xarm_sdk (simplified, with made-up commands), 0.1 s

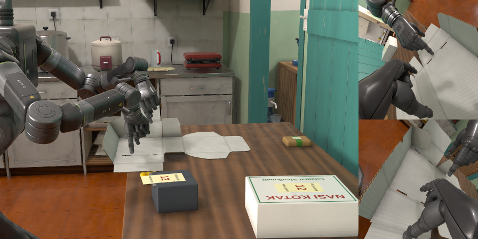R 452 -142 49, 7 -5 -100, 17 99 -3, 71, tips 15 -12 123, 16 105 124, 6 44 74, -10 41 66, -22 39 60. L 509 28 110, 33 -3 -94, 1 100 -3, 62, tips 15 6 124, 15 -99 126, 6 -44 74, -10 -40 66, -22 -39 60. Base. Camera 504 -1779 543, 6 97 -24, 100 -7 -1
right.set_servo_cartesian([451.6, -142.2, 49.4, -178.0, 4.5, 170.5])
right.set_gripper_position(632)
right.move_thumb(14.8, -12.0, 123.1)
right.move_index(15.5, 105.1, 124.0)
right.move_middle(6.2, 43.8, 73.9)
right.move_ring(-10.3, 40.5, 66.0)
right.move_little(-21.6, 39.3, 59.6)
left.set_servo_cartesian([509.4, 28.3, 110.4, -178.3, 19.3, -180.0])
left.set_gripper_position(552)
left.move_thumb(14.8, 5.8, 124.1)
left.move_index(15.1, -99.4, 125.5)
left.move_middle(6.2, -43.7, 74.0)
left.move_ring(-9.8, -40.5, 66.0)
left.move_little(-21.6, -39.3, 59.6)
base.move(0.0, 0.0, 0.0)

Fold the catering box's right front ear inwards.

right.set_servo_cartesian([432.7, -193.5, 57.6, -176.8, 2.8, 165.3])
right.set_gripper_position(634)
right.move_thumb(15.1, -11.7, 122.8)
right.move_index(15.2, 105.0, 123.9)
right.move_middle(6.2, 43.8, 73.8)
right.move_ring(-10.3, 40.5, 66.2)
right.move_little(-21.2, 39.3, 59.6)
left.set_servo_cartesian([519.3, 17.8, 61.9, -180.9, 23.5, -179.9])
left.move_thumb(14.8, 6.0, 124.0)
left.move_index(15.2, -99.3, 125.6)
left.move_middle(6.2, -43.7, 74.1)
left.move_ring(-9.8, -40.5, 66.1)
left.move_little(-21.4, -39.3, 59.7)
base.move(-0.1, 0.0, 0.0)
